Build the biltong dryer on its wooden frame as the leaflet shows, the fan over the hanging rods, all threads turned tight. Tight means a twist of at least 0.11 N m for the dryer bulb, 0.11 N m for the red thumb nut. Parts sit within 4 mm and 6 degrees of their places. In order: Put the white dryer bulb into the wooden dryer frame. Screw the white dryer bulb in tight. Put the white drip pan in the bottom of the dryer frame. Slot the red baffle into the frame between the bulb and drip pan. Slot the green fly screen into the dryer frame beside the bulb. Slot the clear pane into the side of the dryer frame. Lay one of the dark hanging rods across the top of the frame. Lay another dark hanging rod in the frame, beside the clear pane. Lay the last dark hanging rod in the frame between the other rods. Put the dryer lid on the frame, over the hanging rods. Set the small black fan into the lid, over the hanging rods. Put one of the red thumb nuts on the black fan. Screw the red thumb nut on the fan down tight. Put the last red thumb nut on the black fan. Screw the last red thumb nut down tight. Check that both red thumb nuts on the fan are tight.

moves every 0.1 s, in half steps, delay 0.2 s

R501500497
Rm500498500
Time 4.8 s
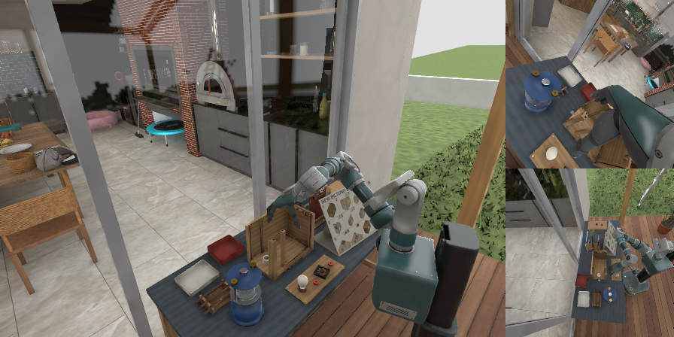C525 R520668475501600500410501545096t515488623i521606624m504606625r487607622l472604602e589637532

Ri498500500m500481499r500489501l500498501
Ri496500500m500456485r500458494l502476507
Ri495500500m502445462r502437467l506446496
Rm502459456r503449447l507439468
Ri498500500m502482469r502476456l505461455
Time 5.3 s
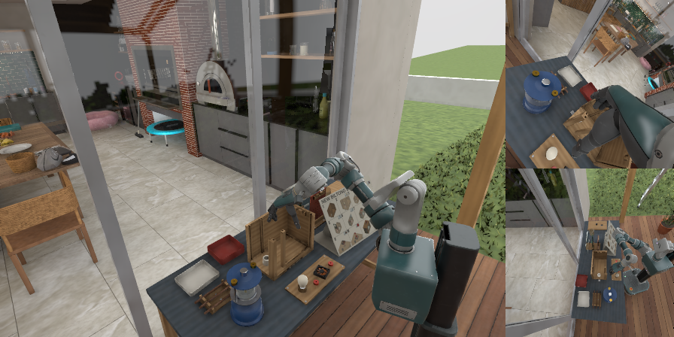C525 R520668475501600499411501545076t515488623i517605624m505553599r488550603l476563606e589637532

Rr501496479l501489465
Rm500499494l500501484
Rm500500495r500500498l500501494
R501496497r500501496l501500497
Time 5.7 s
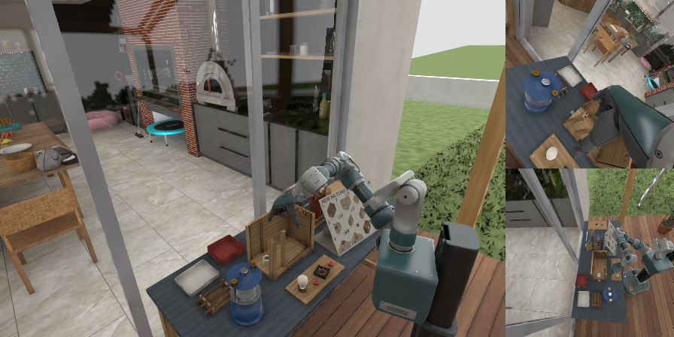C525 R520668475501600499411501545072t515488623i516605624m506543577r490539570l478539562e589637532

R501490497e500492500
R502480495r500500498e500482500
R502472495r500500499e501472502
R501464497e501466502
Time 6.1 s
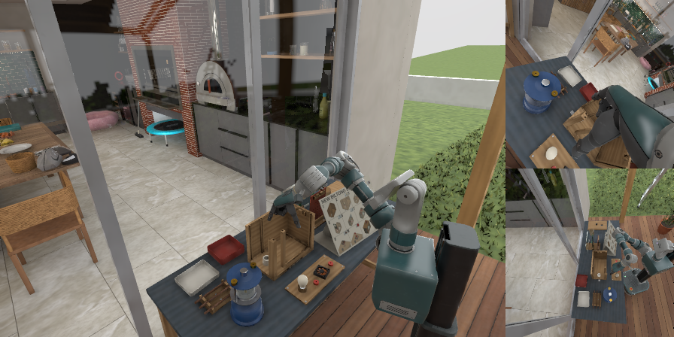C525 R520665475501600499411501545072t515488623i516605624m506544574r490540566l479539560e589635531

R501454497e501460502
R501446497e500456500
R501446497e500454500
R501450497e500454500
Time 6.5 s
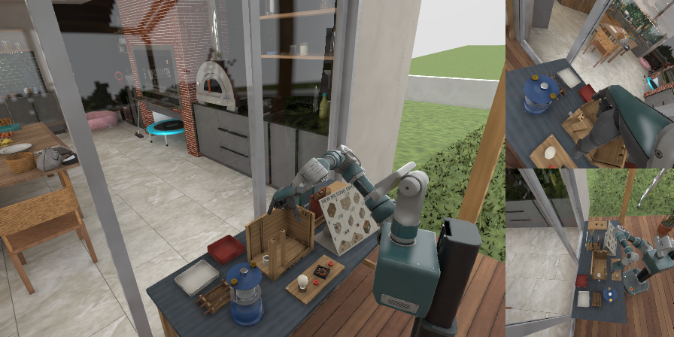C525 R520657475501600499411501545072t515488623i516605624m506544574r490540566l479539560e589627531

R501454497e501456502
R503456496e501456502
R502456495e501456502
R500454496e500456500
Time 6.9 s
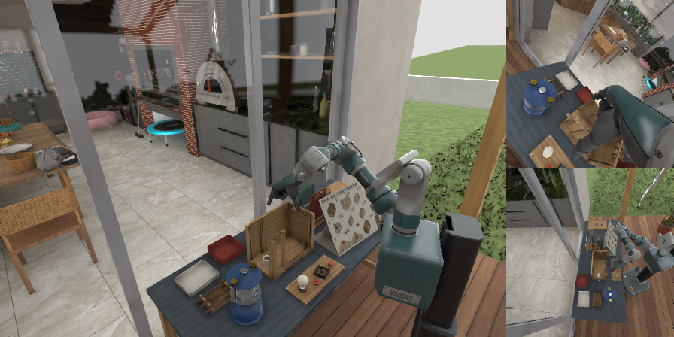C525 R520647475501600499411501545072t515488623i516605624m506544574r490540566l479539560e589618531

R500456496e500458500
R501458497e499460503
R503456496e499458503
R501452497e501456502
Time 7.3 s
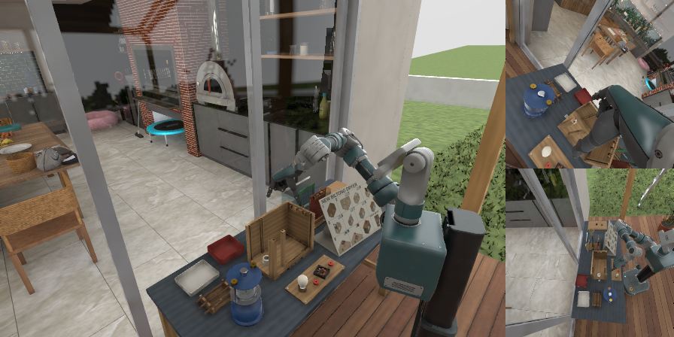C525 R520638475501600499410501545072t515488623i516605624m506544574r490540566l479539560e589609531

R501454497e501458502
R501456497e501458502
R503458496e501458502
R503456496e501458502
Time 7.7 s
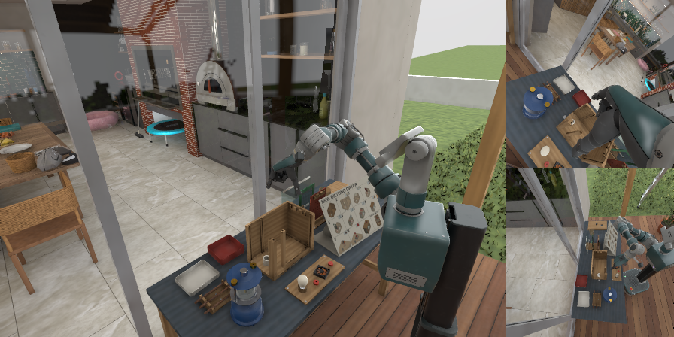C525 R520628475501600499411501545072t515488623i516605624m506544574r490540566l479539560e589599531

R502456495e499458503
R500452496e500456500
R500456496e500458500
R501458497e501460502
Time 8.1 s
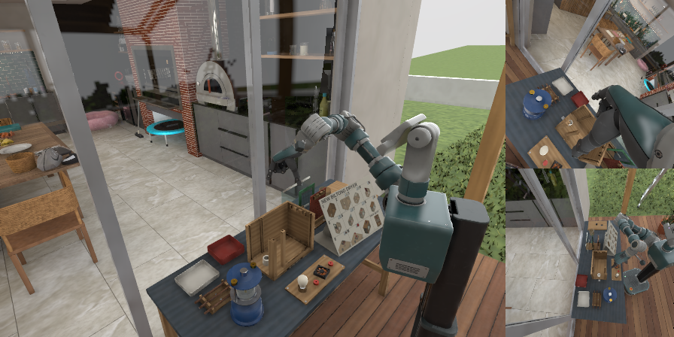C525 R520619475501600499411501545072t515488623i516605624m506544574r490540566l479539560e589590531

R501458497e499460503
R501456497e499458503
R503454496e501456502
R502454495e501456502
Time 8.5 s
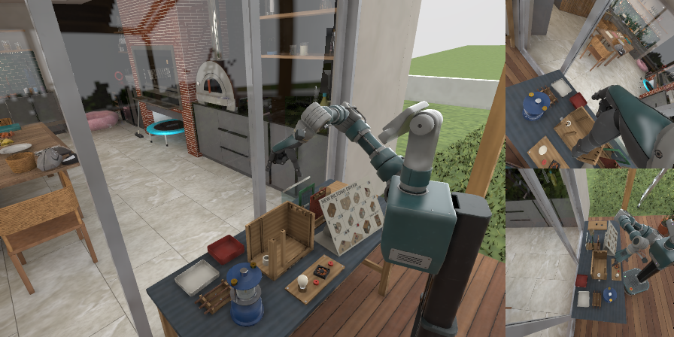C525 R520610475501600499411501545072t515488623i516605624m506544574r490540566l479539560e589582531

R502454495e501456502
R500460496e499458503
R501468497e500462504
R501478497e500474504
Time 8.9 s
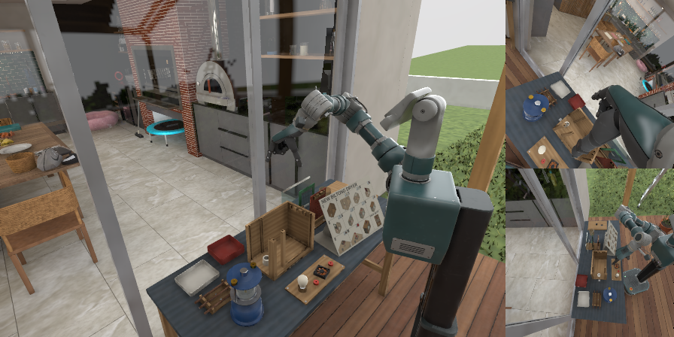C525 R520602475501600499410501545072t515488623i516605624m506544574r490540566l479539560e589572531

R503486496
hold
hold
hold
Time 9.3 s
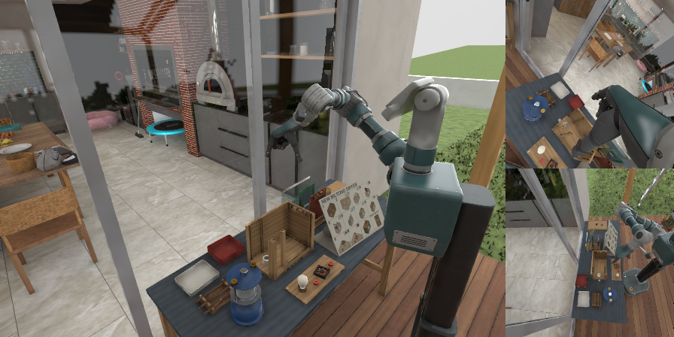C525 R520600475501600499410501545072t515488623i516605624m506544574r490540566l479539560e589569532

hold
B501502501
B506507506
B514516513
B523526522
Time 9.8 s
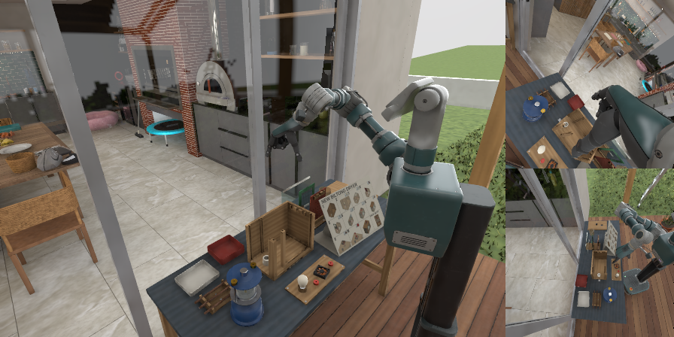C525 R519599474500600499410501544072t515488623i516605624m506544574r490540566l479539560e587569531

B530536529
B535543535
B539549539
B542552542
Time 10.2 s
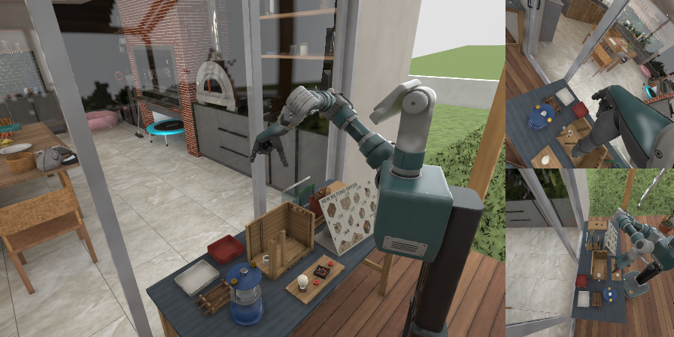C525 R496600456501600500407501536072t515488623i515605624m506544574r490540566l479539560e563568520

B544554543
B544554543
B542553542
B540549540
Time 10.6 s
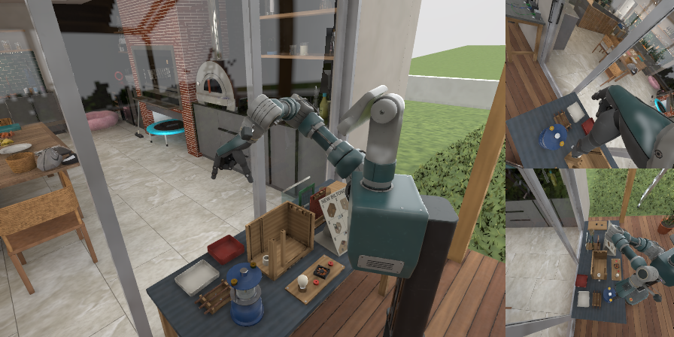C525 R468599428501600500403501524072t515488623i515605624m506544574r490540566l479539560e528568501

R505498497 B536544536
B530537530
B524529523
B517519516
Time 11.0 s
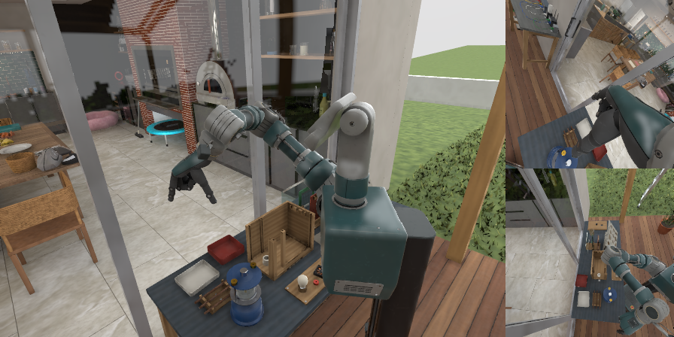C525 R450600405501600500401501516072t515488623i515605624m506544574r490540566l479539560e499569481

B509510509
hold
hold
hold
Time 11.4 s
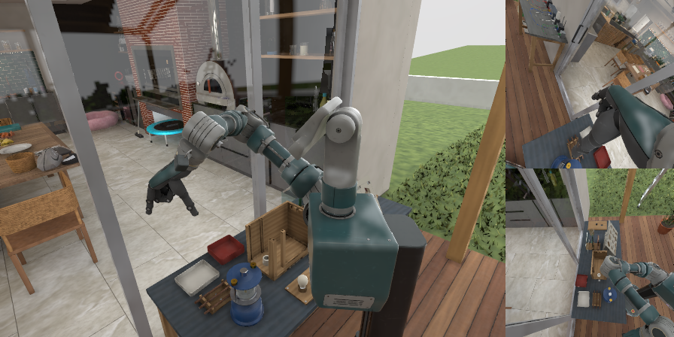C525 R445599397501600500401501512072t515488623i515605624m506544574r490540566l479539560e491568474

hold
hold
hold
hold
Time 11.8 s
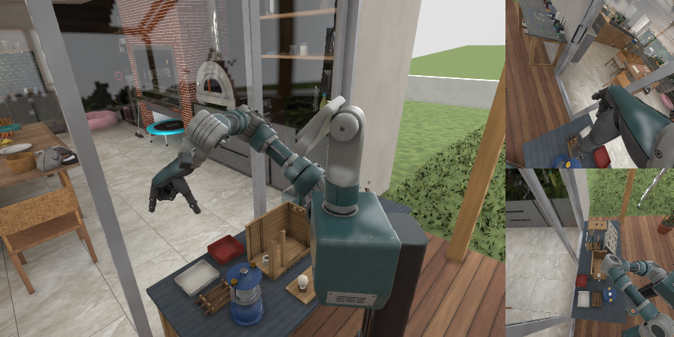C525 R445599398501600500401501513072t515488623i515605624m506544574r490540566l479539560e491569474

hold
hold
hold
hold
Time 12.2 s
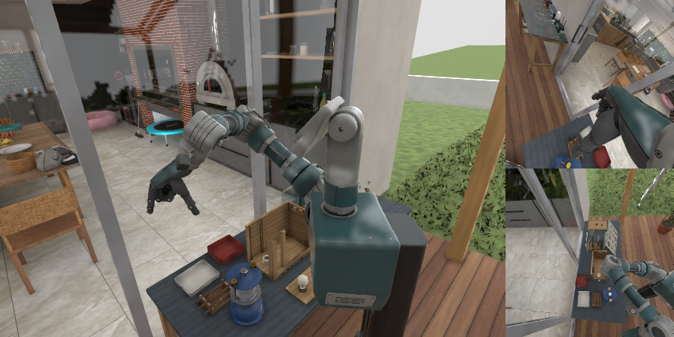C525 R445599398501600500401501513072t515488623i515605624m506544574r490540566l479539560e491569474

R502502495
R504504494499500498500
R507508492496498496500
R509512491494498492500
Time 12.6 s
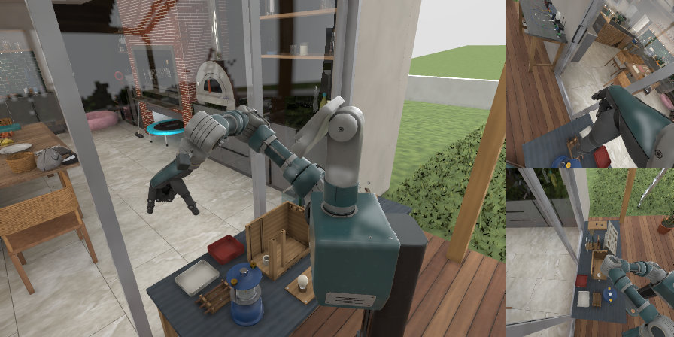C525 R445600397502600499401502512072t515488623i515605624m506544574r490540566l479539560e491569474

R512516489491498491500
R515520486489498488500
R518524482487496487500
R520528481485496483500
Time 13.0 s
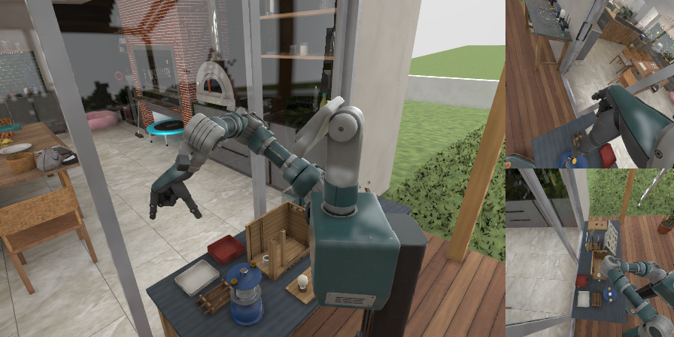C525 R448604395509599492401510510072t515488623i515605624m506544574r490540566l479539560e490571475

R523528479484496481500
R529528477480496479500
R532530475478496475500
R535530476475498472500
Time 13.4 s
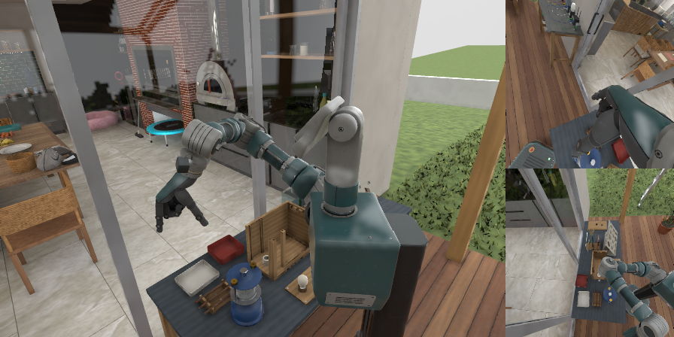C525 R452609392521596482403522506072t515488623i515605624m506544574r490540566l479539560e488577477

R538530474474498471500e488550517
R543528474473498469500e488556517
R546524472471498465500e491556518
R549518473469500462500e495558521
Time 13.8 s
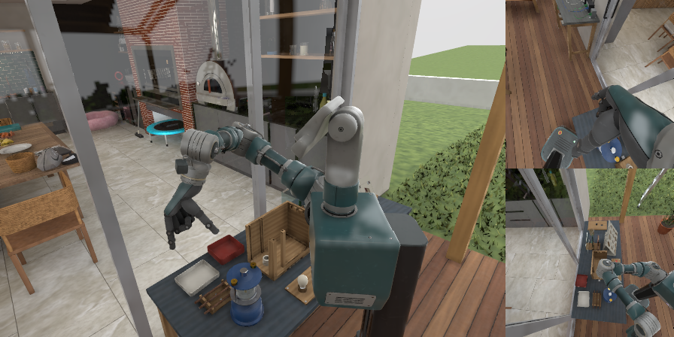C525 R461615386543583464411545498072t515488623i515605624m506544574r490540566l479539560e486586480

R552514474469500460500e497562520
R553508476468502458500e499566521
R554502477466504455500
R553494480464504451500
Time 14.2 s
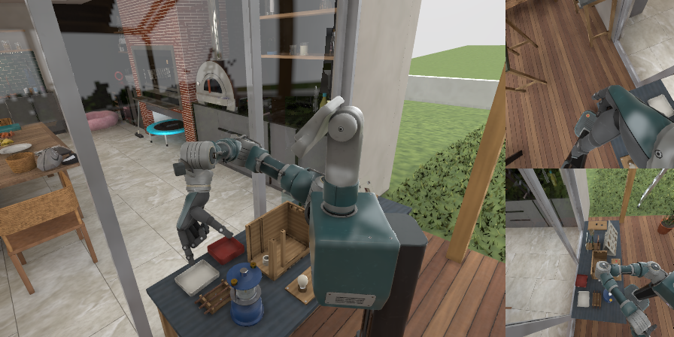C525 R472616380562557447427567486072t515488623i515605624m506544574r490540566l479539560e485598484

R550488484465506448500
R547482487466506446500e514574522
R543476492467508443500e520578521
R537470497465508439500e523582520
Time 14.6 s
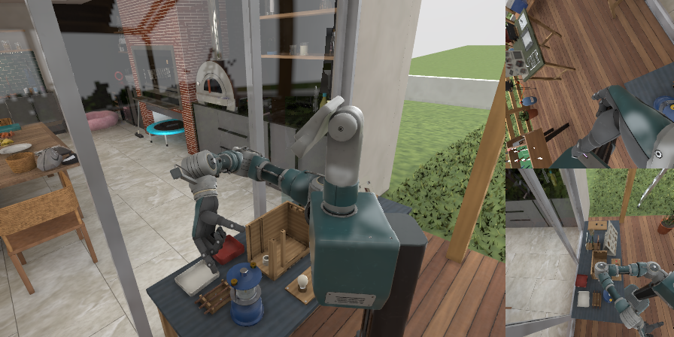C525 R481612377573522436450582472072t515488623i515605624m506544574r490540566l479539560e487611488

R529464503466510437500e531576520
R521464510467510434500e539578523
R513458516468510433500e542570521
R505462522469510430500e548570520
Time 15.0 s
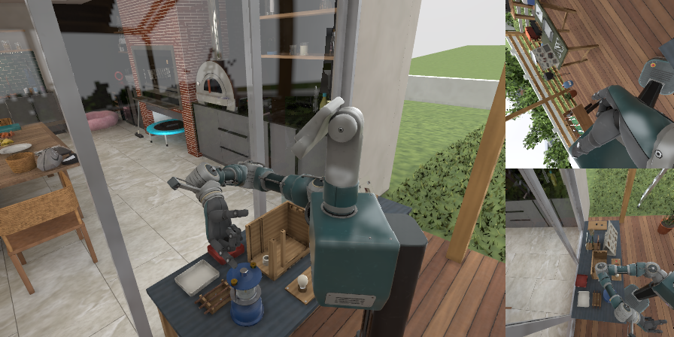C525 R487603378567474431486587453072t515488623i515606624m506544574r490540566l479539560e492627492

R496464527471510425500e553570520
R485468532472510422500e558566518
R476474537472510422500e563560518
R467480541474510421500e569554517
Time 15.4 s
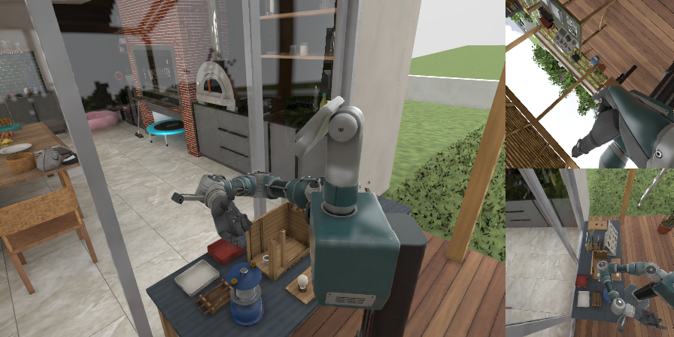C525 R484594384537432436524573436072t515488623i515606624m506544574r490540566l479539560e503640496

R462490544475508419500e571550516
R455502545475506416500e573540517
R448512549476506413500e577536515
R437518552475510410500
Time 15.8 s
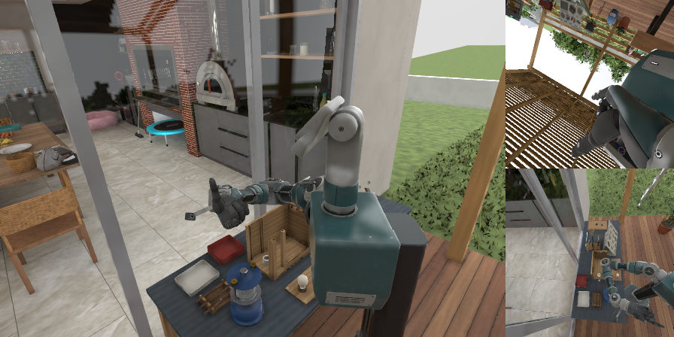C525 R474592395487414450552537423072t515488623i515606624m506544574r490540566l479539560e516650499

R422518558473518406500
R412508556477526415500
R413490553484530434500
R422474549492534453500
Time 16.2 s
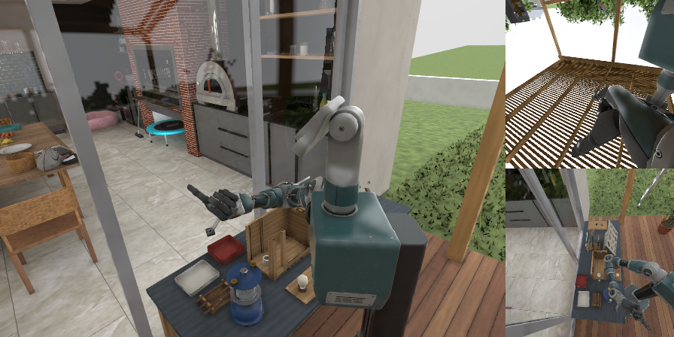C525 R454596409428437471548485414072t515488623i515606624m506544574r490540566l479539560e530655501

R433462545496536466500
R447454545500534473500e470508486
R458450546503532476500e463506485
R471450544506530477500e458502483
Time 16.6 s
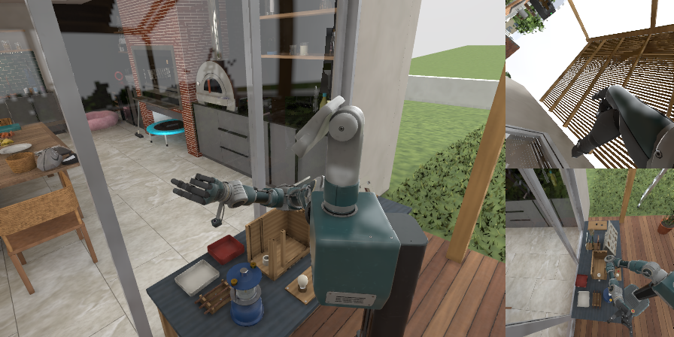C525 R441591419411455489525474407072t515488623i515606624m506544574r490540566l479539560e526657499

R481454541509526478500e454502481
R493460539511522477500e454498481
R503470537512518476500e454496481
R513478534514514475500e455494482
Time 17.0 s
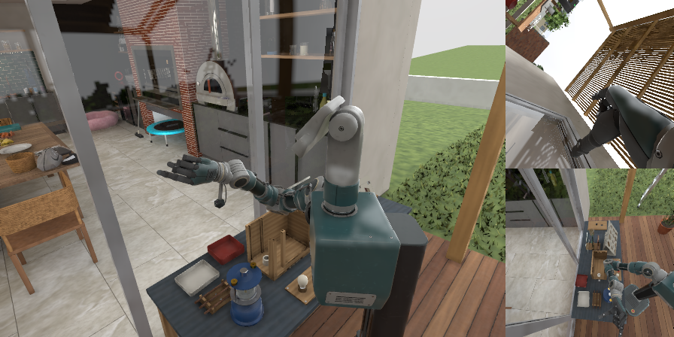C525 R435583429404472503504477403072t515488623i515606624m506544574r490540566l479539560e517657495

R523488531514512475500e456494480
R529498530515508472500e460496478
R536514531514504470500e465502475
R539536536511502465500e474514471
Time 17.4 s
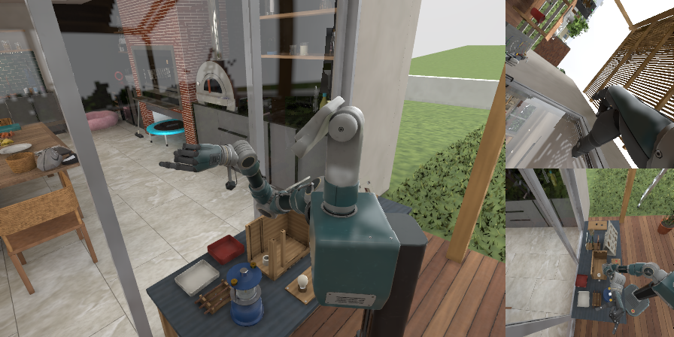C525 R440581437401491508493489401072t515488623i515606624m506544574r490540566l479539560e508656491

R541574546502500459500e495544464
R535606552488498454500e527570460
R527622549477500455500e556584460
R523618545472506458500e572580466
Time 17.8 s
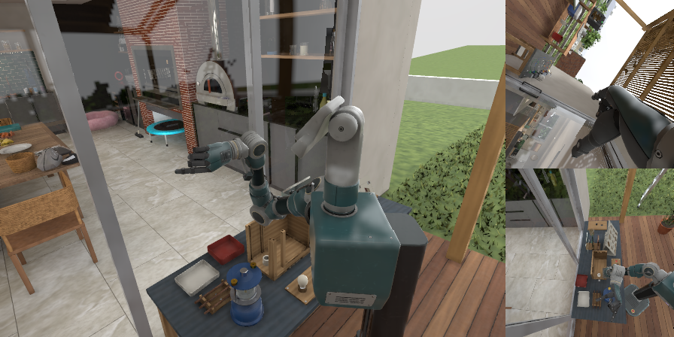C525 R448599447402519506491489401072t515488623i515606624m506544574r490540566l479539560e507664484

R524612539470508463500
R530606537471510465500
R536604536474512466500
R542600535474512466500e594546473
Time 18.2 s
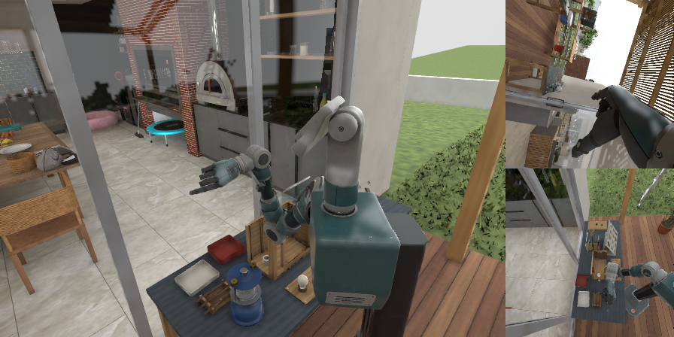C525 R453622455410544505481472406072t515488623i515606624m506544574r490540566l479539560e522679476

R548598534477514467500e598538473
R554592531477514469500e597530471
R559588528479516468500e596522469
R564582528480516470500e597516471
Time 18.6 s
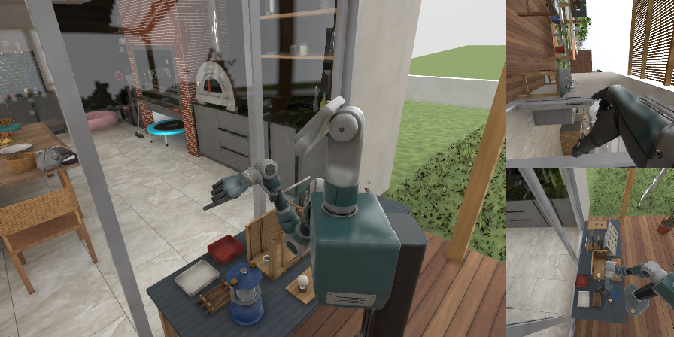C525 R462641462421561504467463413072t515488623i515606624m506544574r490540566l479539560e542688470

R567576527482516469500e596508472
R571570525483516471500e594502473
R574564523486516471500e593494471
R575560520486516473500e591490472
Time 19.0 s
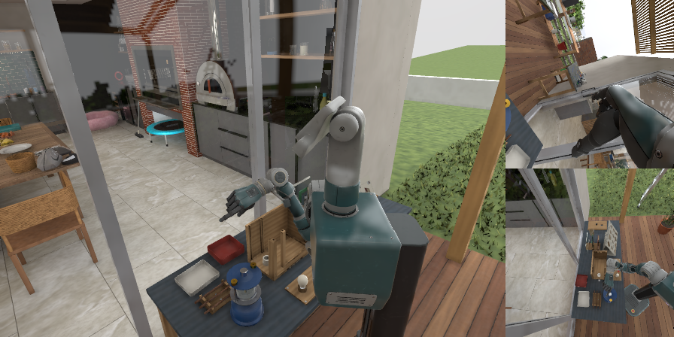C525 R479659468438579502448461424072t515488623i515606624m506544574r490540566l479539560e561690463

R576552518488516472500e588484474
R577546515489516474500e582480476
R577540515491516473500e578476476
R574536514492516475500e573472476
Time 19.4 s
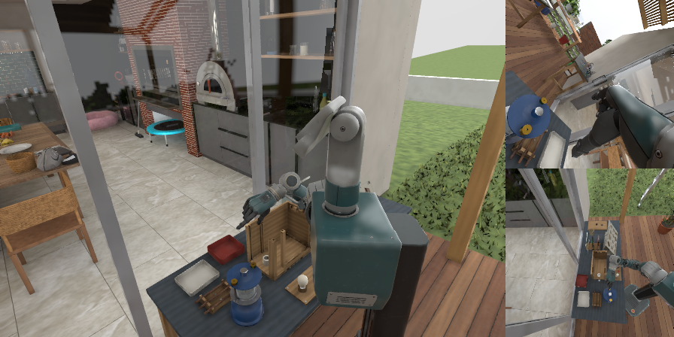C525 R493669472452588501434465433072t515488623i515606624m506544574r490540566l479539560e579688457

R572530513493516477500e570468478
R571524511493514477500e565468478
R568518510495514478500e558466482
R564516508496514479500e555464481
